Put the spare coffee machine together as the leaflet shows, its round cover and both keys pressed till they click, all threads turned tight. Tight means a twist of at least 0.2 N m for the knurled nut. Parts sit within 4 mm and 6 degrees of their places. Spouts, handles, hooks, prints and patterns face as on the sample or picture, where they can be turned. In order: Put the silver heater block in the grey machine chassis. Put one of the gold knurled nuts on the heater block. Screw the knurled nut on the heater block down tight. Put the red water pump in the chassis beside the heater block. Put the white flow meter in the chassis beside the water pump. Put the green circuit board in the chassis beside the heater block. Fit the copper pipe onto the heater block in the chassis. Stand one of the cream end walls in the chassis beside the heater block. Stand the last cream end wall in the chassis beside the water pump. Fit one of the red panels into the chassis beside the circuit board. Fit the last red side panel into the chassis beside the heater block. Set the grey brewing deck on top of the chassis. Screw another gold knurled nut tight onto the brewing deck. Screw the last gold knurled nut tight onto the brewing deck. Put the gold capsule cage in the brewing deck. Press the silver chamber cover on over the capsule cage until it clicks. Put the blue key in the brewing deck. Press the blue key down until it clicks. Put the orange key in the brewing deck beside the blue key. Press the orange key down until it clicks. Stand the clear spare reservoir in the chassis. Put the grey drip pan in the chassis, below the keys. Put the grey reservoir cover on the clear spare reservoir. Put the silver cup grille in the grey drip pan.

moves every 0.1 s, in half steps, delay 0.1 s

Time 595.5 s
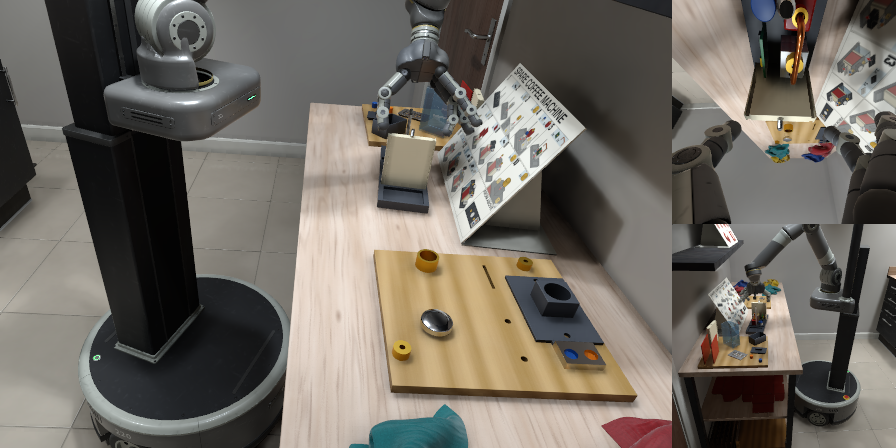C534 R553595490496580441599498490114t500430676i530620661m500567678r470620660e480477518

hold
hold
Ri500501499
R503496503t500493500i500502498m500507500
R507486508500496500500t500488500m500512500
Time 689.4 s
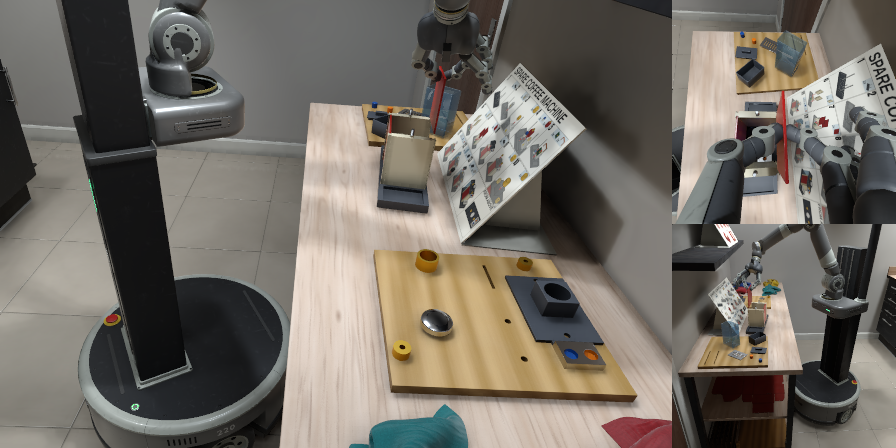C534 R564572503520578560598489481000t500489674i530594676m500509677r470594676e472475504

R498498501498500501500
hold
R500500500
hold
hold
hold
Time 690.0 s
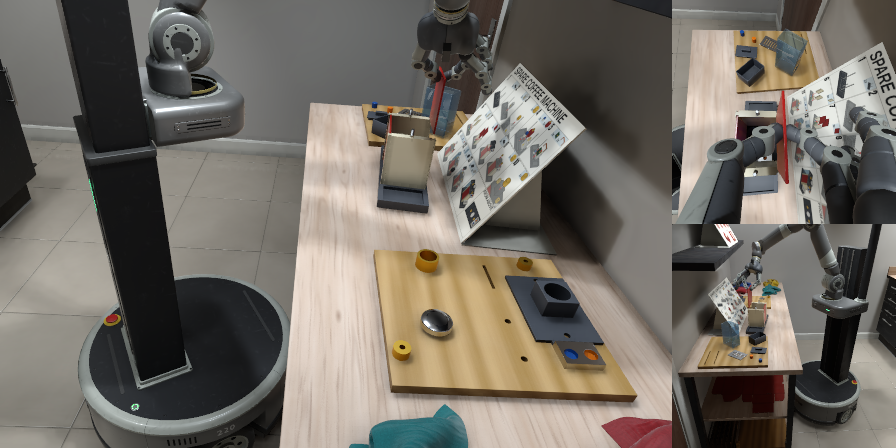C534 R564572503520578559598490481000t500489674i530594676m500509677r470594676e472475504

hold
R500502494
R498504489
R498506491
R496508498
R498506504
R498502507502500499500
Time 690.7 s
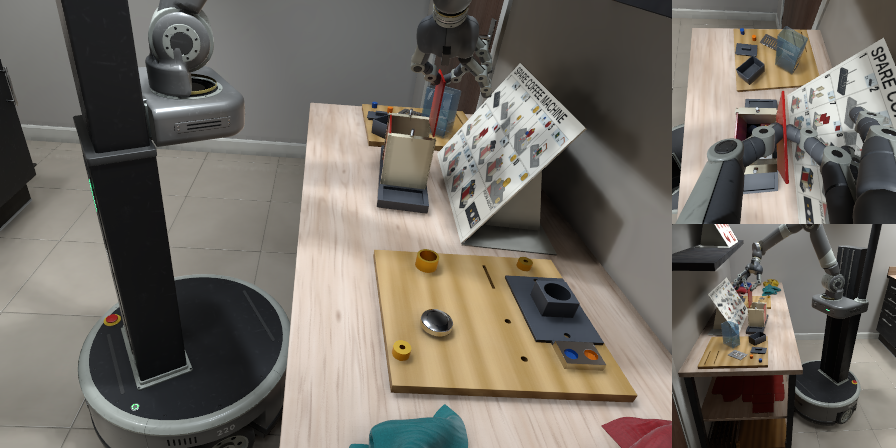C534 R564573501520578559598490481000t500489674i530594676m500509677r470594676e473475504

R501500507504500499500
R504498505
R506500500503500500500
R504502499
R503502497504500499500
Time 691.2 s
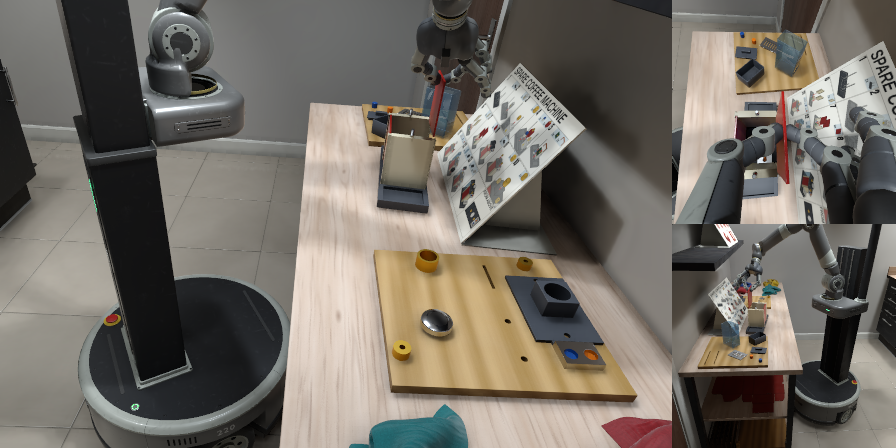C534 R564573503520577561598490481000t500489674i530594676m500509677r470594676e474476504

R500502497506500498500
R495500497504502499500
R492500499503506500500
R493500501501510502500
R493502501501510502500
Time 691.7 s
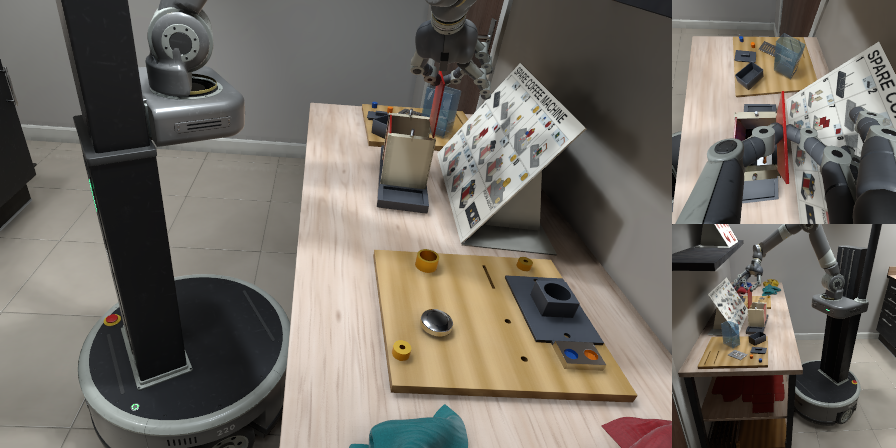C534 R564574502522574563597489479000t500489674i530594676m500509677r470594676e474476503

R497500500502504499500
R502500499502496499500
R507502499503490500500
R509502498503486500500
R509500498502486499500
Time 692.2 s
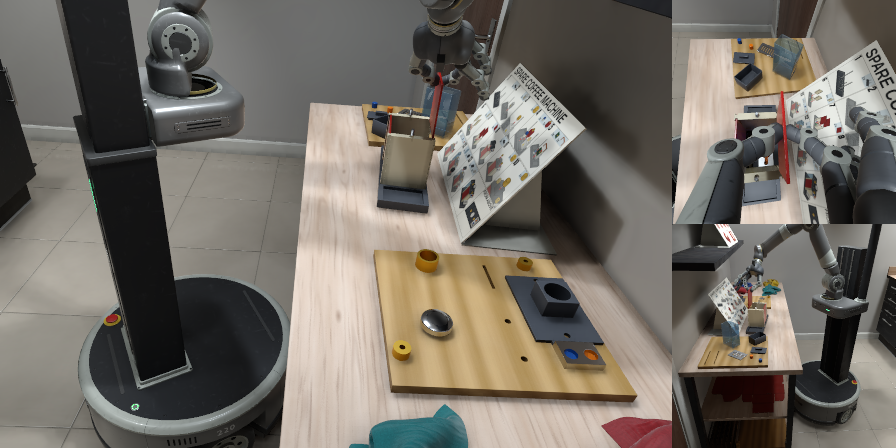C534 R564574502522573564597490478000t500489674i530594676m500509677r470594676e474476502

R507500499502488499500
hold
R500500500500500500500
R494502500497506500500
R492506499496512501500
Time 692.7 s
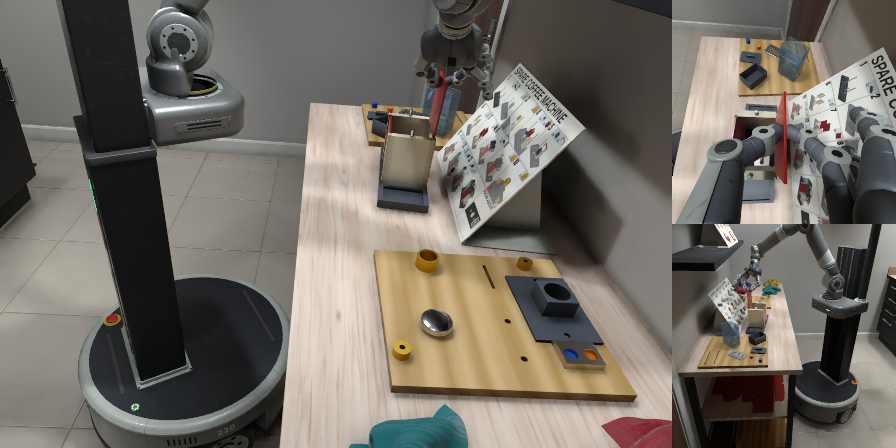C534 R565574502517573566598490486000t500489674i530594676m500509677r470594676e478478501

R494504500496508501500
hold
hold
hold
hold
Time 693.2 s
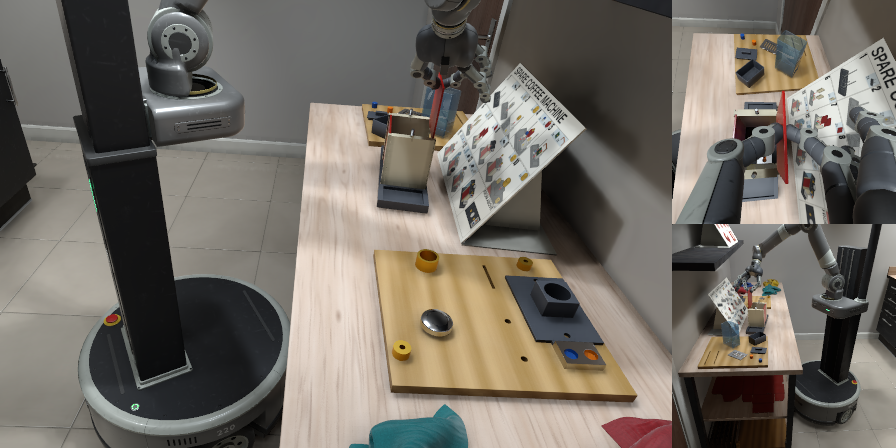C534 R564575501520575563598490481000t500489674i530594676m500509677r470594676e475477502

hold
R500514500
R498530501
R500544500
R500552500
R500554500
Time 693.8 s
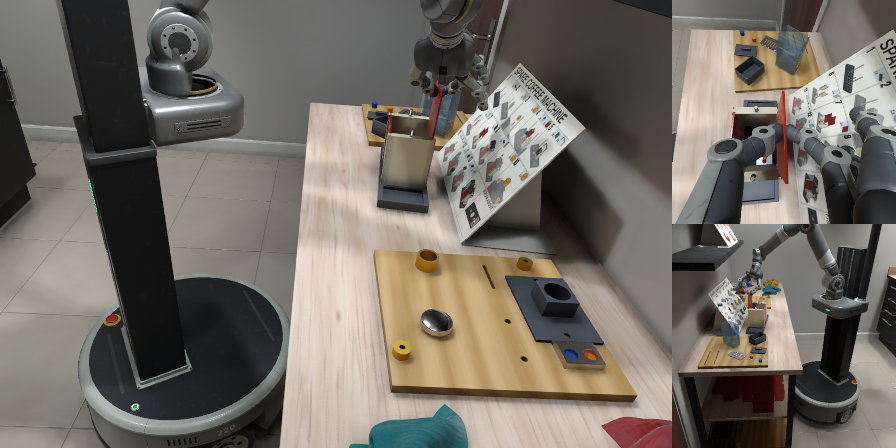C534 R564581502520575563598490481000t500489674i530594676m500509677r470594676e478478503

R500554500
R499554498
R499554498e532522507
R499548498
R500538500
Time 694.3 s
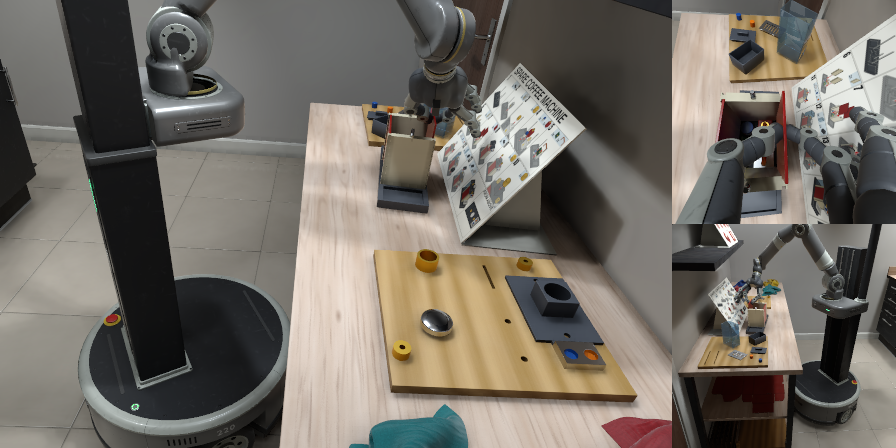C534 R564597501520575563598490481000t500489674i530594676m500509677r470594676e487484503

R500526500
R500518500
R500508500
hold
hold
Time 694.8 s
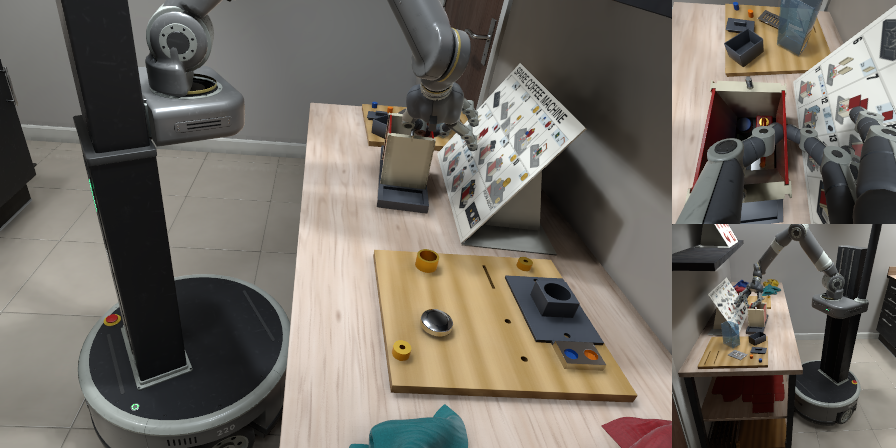C534 R564603502520575563598490481000t500489674i530594676m500509677r470594676e491487503

R500500500
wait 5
R500500500
hold
Rt500523488m500464478
Rt500512495m500481491
Rt500499500m500499500
Rt500498500m500501500
Rt500497500m500502500
Rt500497499m500503499
Rt500497500i500504498m500504500r500504498
Rt500497500
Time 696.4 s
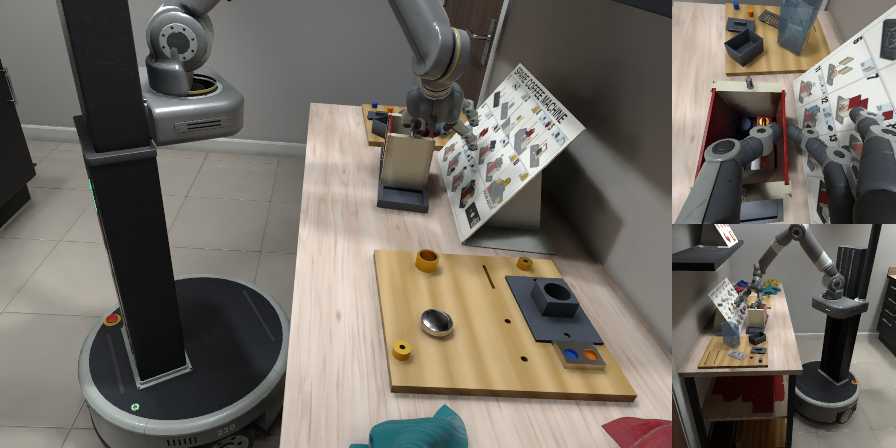C534 R564603501520575563598490481003t500486675i530594676m500512677r470594676e491487503

Ri500514493r500513494
R500492500t500498501i500516491m500502501r500515492
R500480500t500498501i500516490r500520488
R500472500i500515490m500502500r500515490
R500470500i500513490r500512491
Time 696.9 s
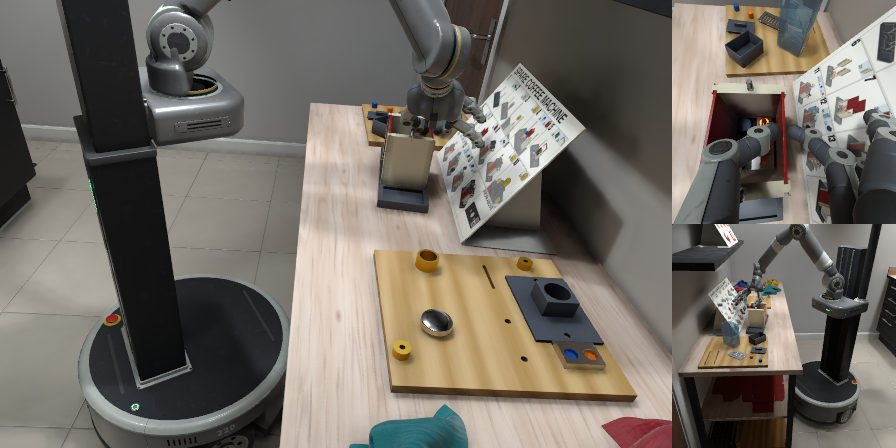C534 R564601502520575563598490481010t500482675i530610668m500516678r470610668e489486503

R500478500i500509493m500501500r500508494
R498490501t500499500i500505496
R498498501500498500500r500503497
Ri500501499
hold
